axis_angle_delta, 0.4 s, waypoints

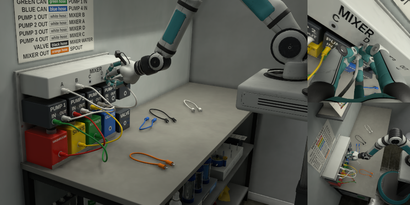R 744 68 299, 92 3 -39, -9 -95 -28, 10, tips 0 -13 146, 12 -4 144, 8 10 146, -7 13 146, -14 -5 146. Base. Camera -118 1256 641, 46 -84 -29, -87 -49 3

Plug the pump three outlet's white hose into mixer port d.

position: 0.8 -0.1 0.0; rotation: -0.11 0.99 -0.05 0.1; gripper: 2.2; thumb: 0.0 2.6 -1.9; index: -2.8 1.0 -2.4; middle: -2.2 -2.9 -3.0; ring: 1.9 -2.9 -2.8; little: 3.3 1.2 -2.7
base: 0.0 0.0 0.0
